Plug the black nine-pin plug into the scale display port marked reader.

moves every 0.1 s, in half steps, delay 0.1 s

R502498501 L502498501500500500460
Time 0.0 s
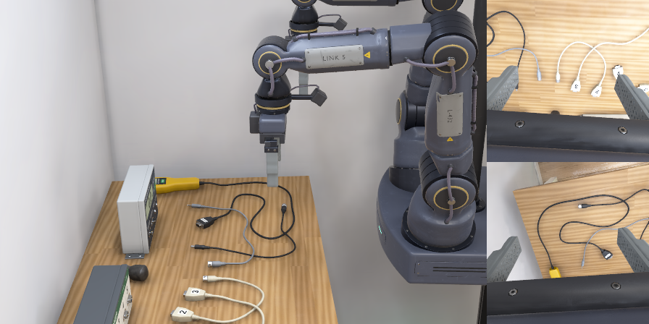C524 R527635675500600500492500400110e606578672 L507647577500600500493500400110e584581566

R503498503 L499504510499498502460
R507500506 L491512525498494506460
R511500511 L484522543498488508500
R516500517 L476530558497484512460
R521498520 L472538571494482513469
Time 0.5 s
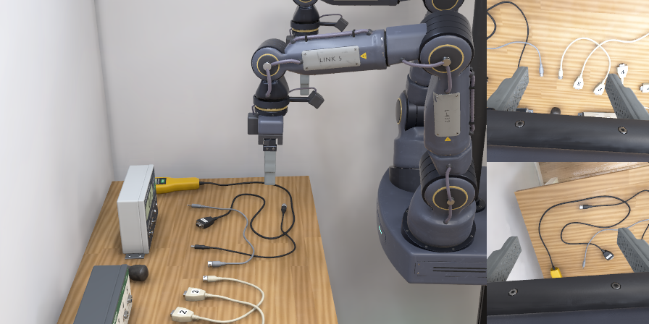C524 R529636676500600500493500400110e607578673 L503652584495600499500499400073e582581567

R523498523 L468544580493480517500
R525498523 L464548588495476517500
R524500525 L461550589495476517500
R522500525 L461550589495476519500
R521500522 L464548586495476519500
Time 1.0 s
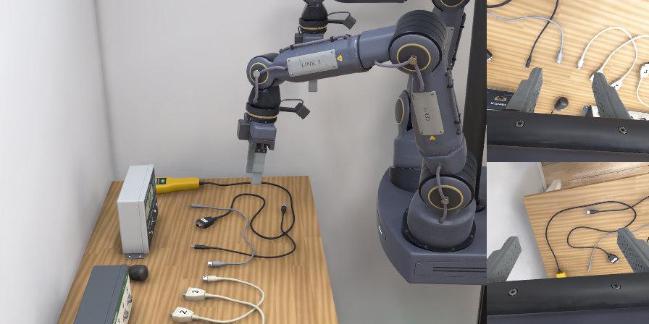C524 R534636682500600500493500400110e613577678 L494664606482598491521495402056e570582574

R519498515 L464546586495476519500
R514498510 L464548588495476517500
R509498506 L464548588495476517500
L462548585495476517500
L463550583495476519500
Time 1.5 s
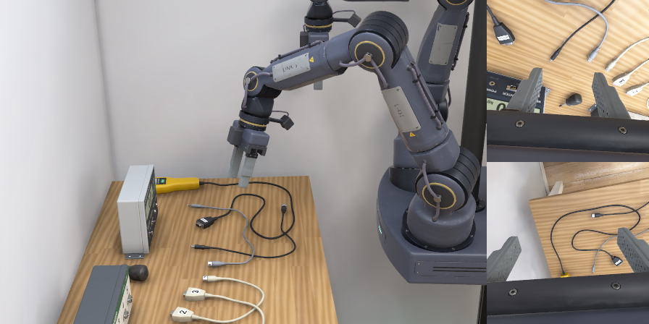C524 R537635684500600500492500400110e615577679 L485677628470594481542495409056e555587593

R502500501 L464552581495476519500
L462556579495476519500
L461560574495476519500
L463562560496482515500
L467562545499490510500
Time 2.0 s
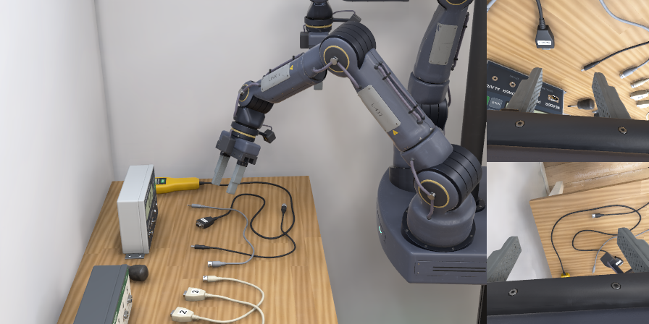C524 R537636685500600500492500400110e615577679 L475692647462587470560499420056e545599618

L472554526501496504500
L478546511
L487530503
hold
L500500500
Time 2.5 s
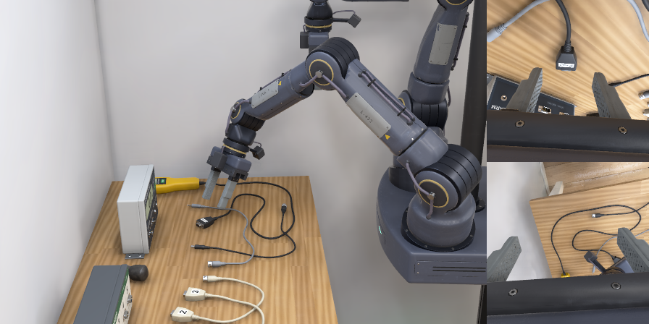C524 R537636685500600500492500400110e615577679 L470702651461587469561500421056e540606625

hold
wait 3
R504498499 L502498499
hold
hold
R502498499 L502498499
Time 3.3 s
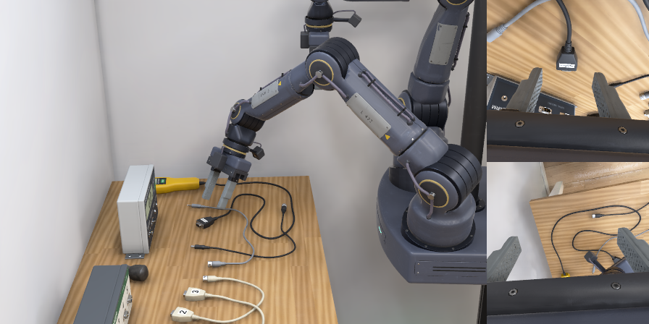C524 R537635685500600500492500400110e616577679 L470702651460587469561500421056e540606625

hold
L501500498500498500488
L497510495
L492522492500498500500
L486530490500498500500
L485534488
L485534486500498500500
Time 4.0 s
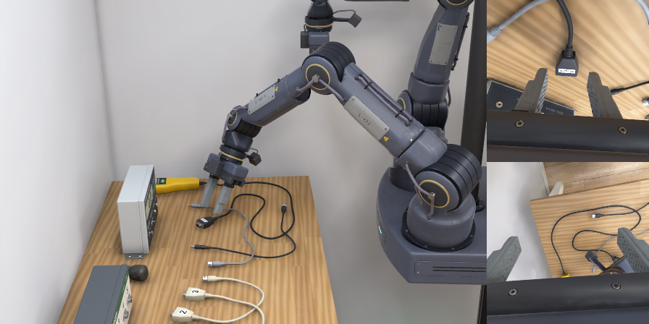C524 R537635685500600500492500400110e616577679 L467708649461587469562500422044e537610626

L487528488
L490522491
L496514493
L499508496
hold
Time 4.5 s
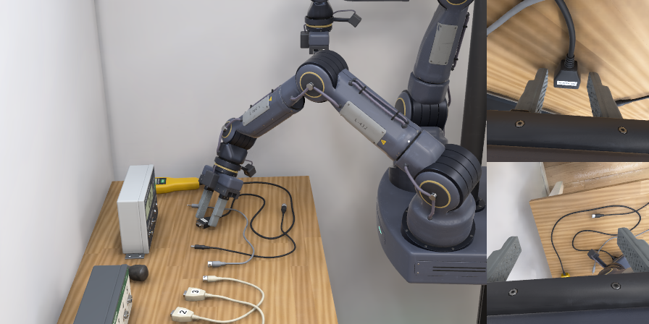C524 R537635685500600500492500400110e616577679 L465713647461587468563500422044e535613626

hold
L501498498499500502460
L501498498499500502460
L502498501500500500460
hold
hold
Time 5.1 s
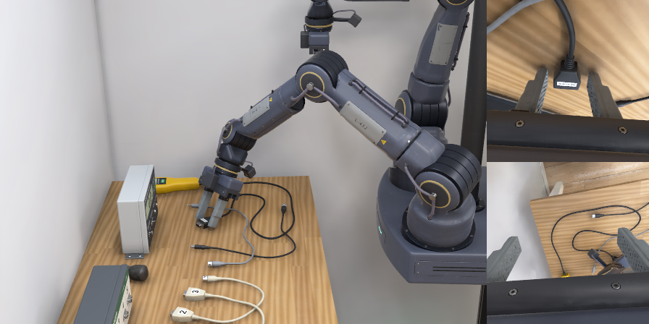C524 R537635685500600500492500400110e616577679 L465713647461587468563500422042e535614626

L502498499500500500465
hold
hold
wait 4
L501482498e499494487
L499464496500502500500
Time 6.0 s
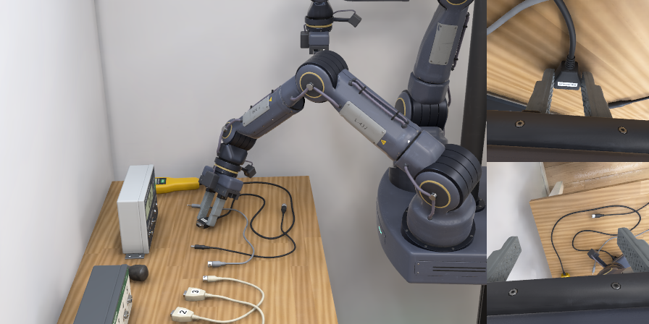C524 R537635685500600500492500400110e616577679 L465712647461587468563500422030e535613626

L492452485500514500500
L485454473500526500500
L474468458500536500500
L470484450500538500500
L468494444500540500500
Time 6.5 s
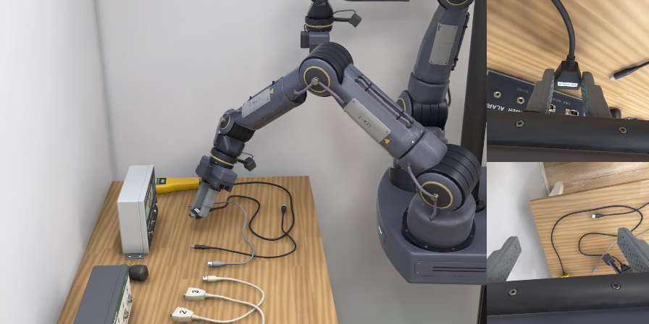C524 R537635685500600500492500400110e616578679 L460704640455587477544499410030e536606614

L468498444500540500500
L467500446500540500500
L467500447500538500500
L466500449499536502500
L465502453499532502500
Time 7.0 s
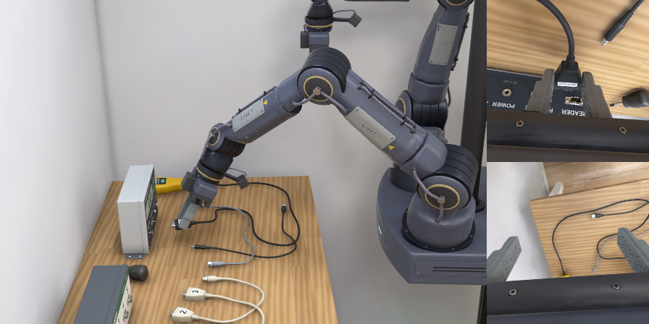C524 R537635685500600500492500400110e616578679 L451704626450587494511499401030e533606597

L468502466502520501500
L472502480
L485500494500502500500
L494498498
hold
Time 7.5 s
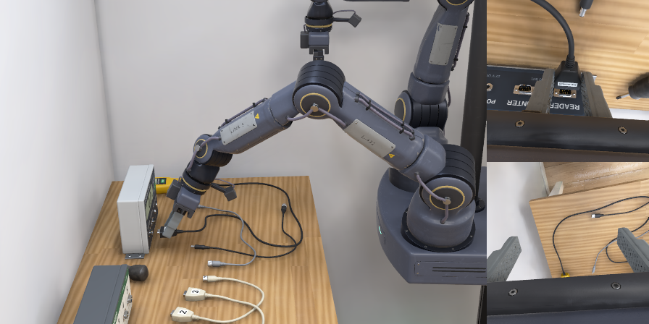C524 R537635685500600500492500400110e616578679 L444705621450586499502499400030e530609590

hold
hold
hold
hold
L498500501
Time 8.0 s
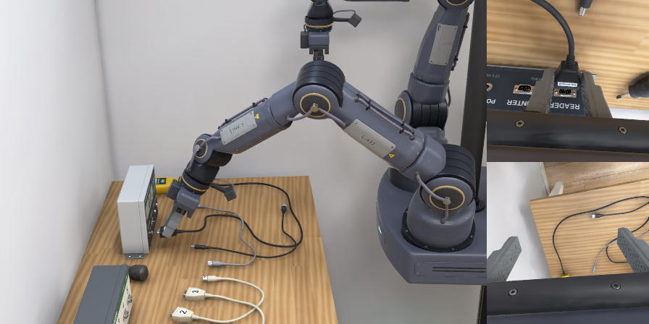C524 R537635684500600500492500400110e616578679 L444705621450586499502499400030e530609590

L493500502
L491498502
L492496500
L494498498
L496498499
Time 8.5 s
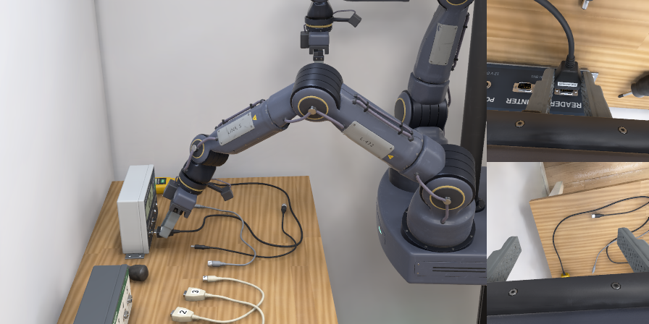C524 R537635685500600500492500400110e616578679 L442705621450587499502499400030e529611590

L496498501
L496496501
L498498499
L496498499
L496498499
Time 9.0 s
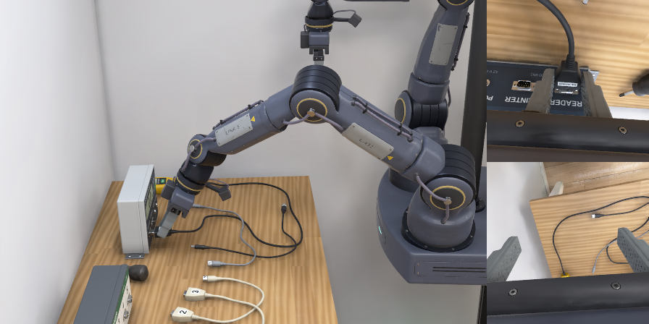C524 R537635685500600500492500400110e616578679 L441705621450587499502499400030e528612590

L496498499
hold
hold
L492498500
L490498499
L485498500500500500500
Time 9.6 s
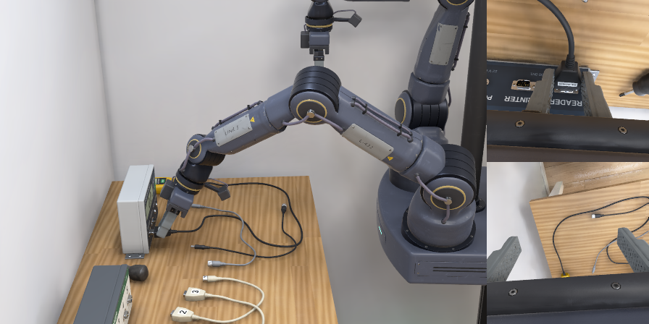C524 R538635685500600500492500400110e616578679 L441705621451587498502499400030e528612590

L484500500
L482500499
L480500499
hold
hold
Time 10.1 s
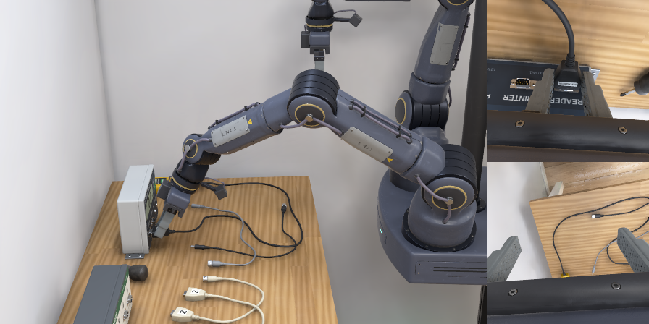C524 R538635684500600500493500400110e615577679 L440705621452588498502499400030e527614590

L492498500
L496498499
L502498501
L506498500
hold
hold
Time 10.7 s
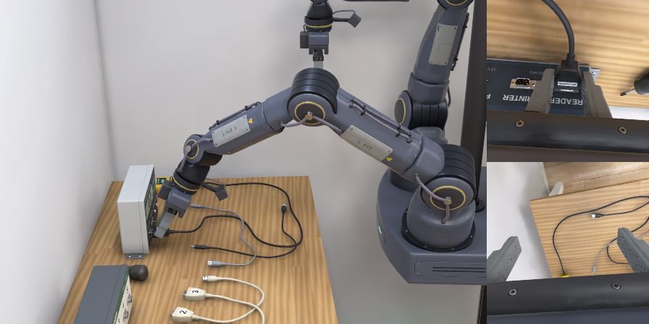C524 R537635685500600500492500400110e615578679 L440705621450587499502499400030e528612590

hold
L504498501
L502498501498500499512
hold
hold
hold
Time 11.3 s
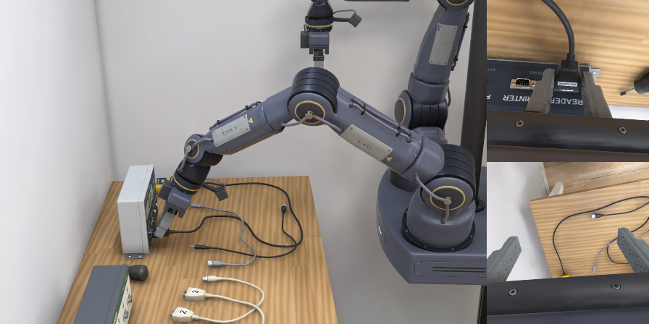C524 R537635685500600500492500400110e616578679 L440705621451587498502499400031e528613590

hold
hold
L502496501500500500510
L510486501
L520472501
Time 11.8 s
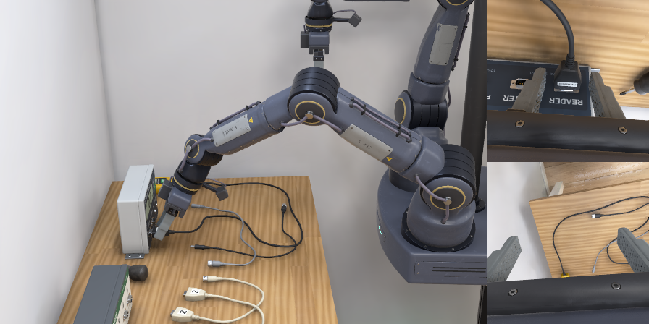C524 R537635684500600500492500400110e616578679 L440704621451587498502499400052e528612590

L535462501
L545454502e532460482
L556448501e541454480
L562444502
L564448503
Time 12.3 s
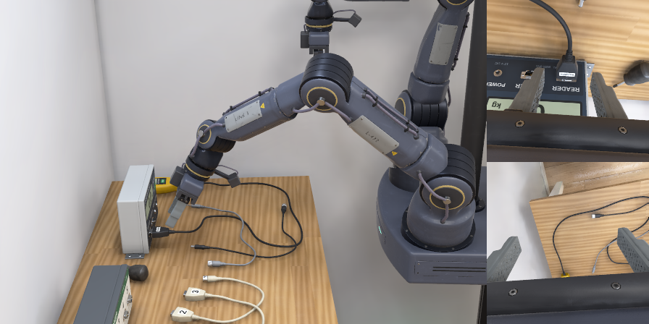C524 R537635684500600500492500400110e616577679 L450694621450587498502499400052e538601587

L559454504
L547464502
L539472502
L522484502
hold
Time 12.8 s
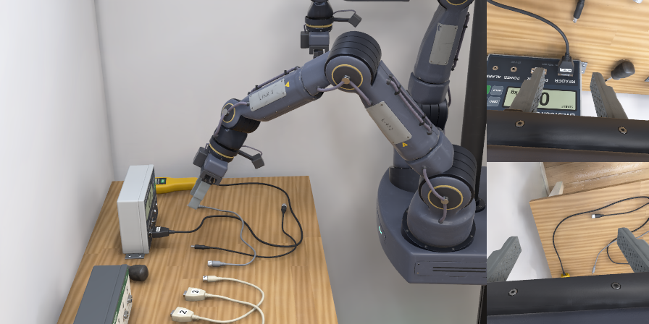C524 R537635684500600500492500400110e616577679 L463684622451587498502499400052e547593584

hold
hold
L502498499
hold
hold
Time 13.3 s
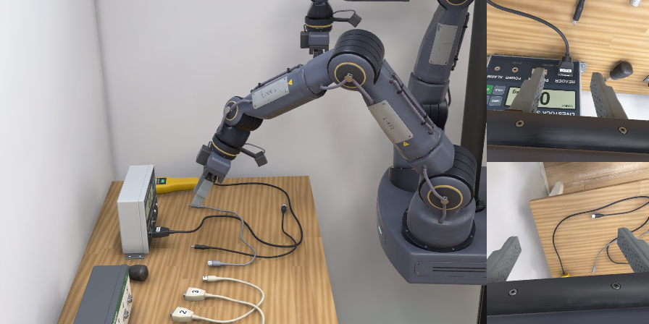C524 R537635684500600500492500400110e616577679 L463684622451587498502499400052e547593584

hold
hold
hold
hold
hold
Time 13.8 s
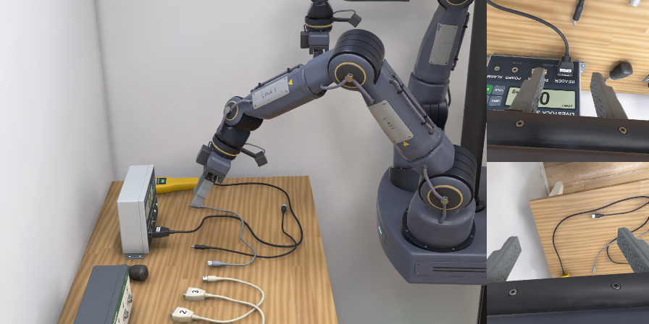C524 R537635684500600500492500400110e616577679 L463684622451587498502499400052e547593584

hold
hold
hold
hold
hold
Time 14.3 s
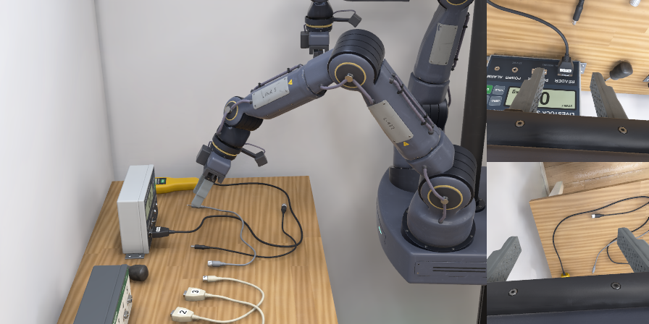C524 R537635684500600500492500400110e616577679 L463684622451587498502499400052e547593584

done
